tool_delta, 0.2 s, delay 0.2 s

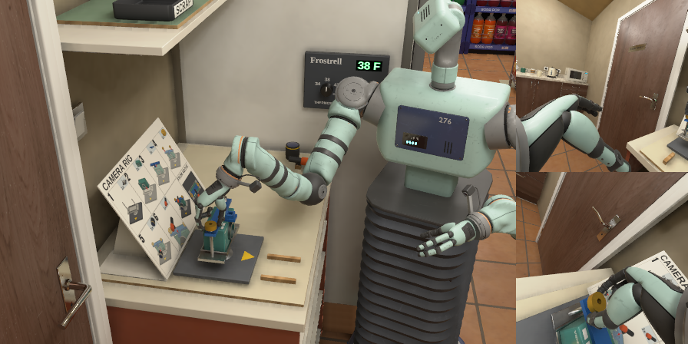R -123 789 1186, 0 100 0, -94 0 -33, 20, tips 9 17 105, 15 61 105, 5 38 59. L 368 769 1078, -87 45 19, 33 25 91, 81, tips 13 10 103, 18 -89 104, 3 -89 105. Base. Camera 952, 0 48 88, 100 1 0

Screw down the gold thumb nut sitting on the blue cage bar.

R500500500500500500484t489512500i511488499m500500500 L500500500500500500500 B500500500
